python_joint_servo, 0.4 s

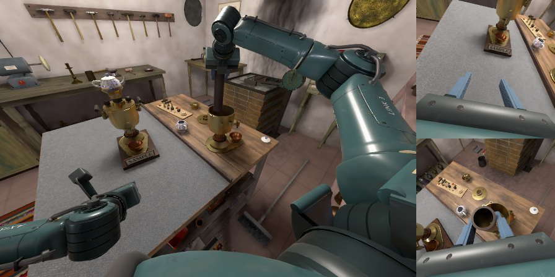R joints 113 48 -93 84 67 -85 -120, 619 -350 402, 60 -30 -74, -45 -89 0, 41. L joints 78 31 -97 136 23 -104 -76, 422 91 181, 79 6 -61, 8 -100 1, 63. Torso joints 400. Base. Head -27 38. Camera 106 -39 550, 70 -36 -62, -45 -89 0
right.servo_j([1.973, 0.842, -1.619, 1.466, 1.169, -1.491, -2.086])
right.gripper.move(0.041)
left.servo_j([1.353, 0.544, -1.691, 2.365, 0.399, -1.824, -1.324])
left.gripper.move(0.063)
torso.move(0.400)
base.move(0.000, 0.000, 0.000)
head.move(-0.468, 0.665)

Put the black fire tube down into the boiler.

right.servo_j([1.959, 0.834, -1.618, 1.398, 1.165, -1.458, -2.137])
right.gripper.move(0.031)
head.move(-0.467, 0.665)
